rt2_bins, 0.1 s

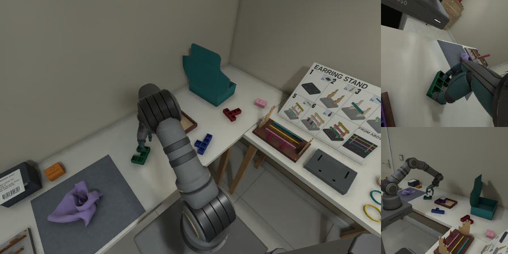R 460 -31 865, 0 0 -100, -49 87 0, 26, tips 13 13 104, 12 66 105, 5 36 62. Base. Camera -1 109 1505, 49 -42 -76, -65 -76 0

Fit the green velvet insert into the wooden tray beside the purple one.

0 127 131 125 128 128 130 173 128 128 128 128 128 128 128 128 128 128 128 128
